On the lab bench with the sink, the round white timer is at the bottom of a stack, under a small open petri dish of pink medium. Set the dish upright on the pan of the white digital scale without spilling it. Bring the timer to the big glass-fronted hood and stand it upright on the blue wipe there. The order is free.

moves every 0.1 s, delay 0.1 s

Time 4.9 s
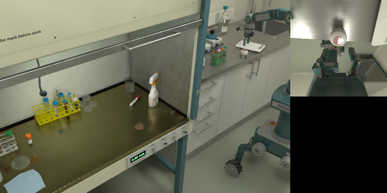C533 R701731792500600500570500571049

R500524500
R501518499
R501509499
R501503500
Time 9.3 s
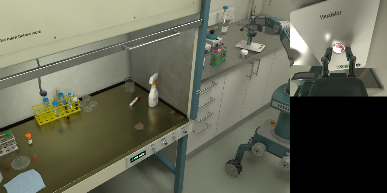C533 R726751843500600500570500572034

R500500499
R500502499
R500503498
R500502498
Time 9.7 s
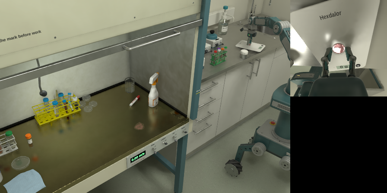C533 R726752843500600500570500572034

R500501499
R500498499
hold
hold
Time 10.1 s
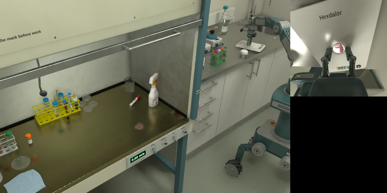C533 R726752843500600500570500572034

hold
hold
hold
R501498499500500501516
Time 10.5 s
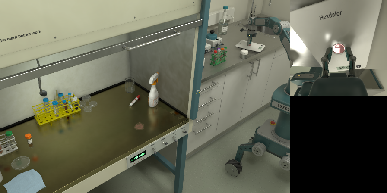C533 R726752843500600500570500572034

hold
hold
hold
R500495499
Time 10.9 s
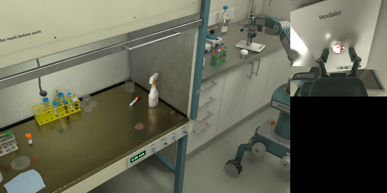C533 R727752843499600500570501572050

R500489499
R500480498
R499469497
R497464492501500500520
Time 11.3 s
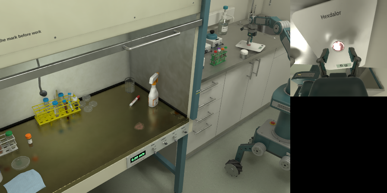C533 R727748843499600500570501572050

R493466483
R487473472
R481481462
R477488454
